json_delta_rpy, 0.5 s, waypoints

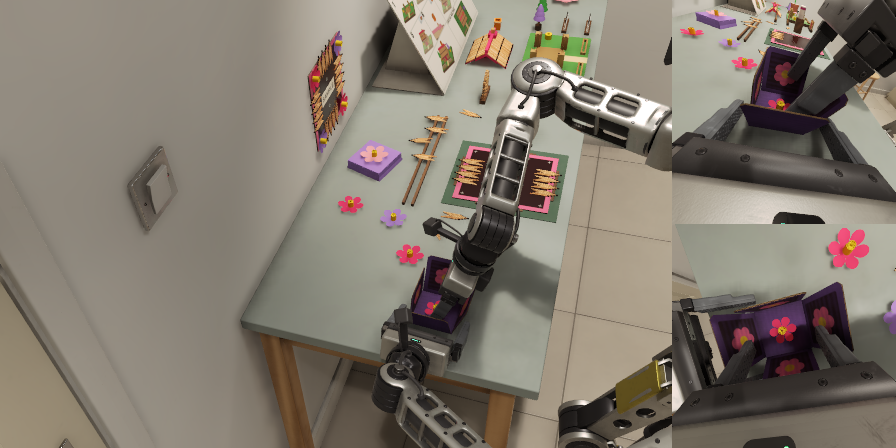R 440 -104 47, 33 -7 -94, -21 -98 0, 84. L 457 -66 25, -19 -92 -34, -98 20 0, 108. Base. Camera 381 715 1056, 20 -68 -70, -97 -21 -8

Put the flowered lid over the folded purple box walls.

{"right": {"position": {"x": 9.4, "y": -19.7, "z": 52.0}, "rotation": {"roll": -0.1, "pitch": -0.3, "yaw": -0.7}, "grip": 1.00}, "left": {"position": {"x": 1.8, "y": -0.7, "z": -0.3}, "rotation": {"roll": 0.1, "pitch": -0.1, "yaw": 0.0}, "grip": 0.67}, "base": {"forward": -0.2, "left": 0.0, "turn_left": 0.0}}
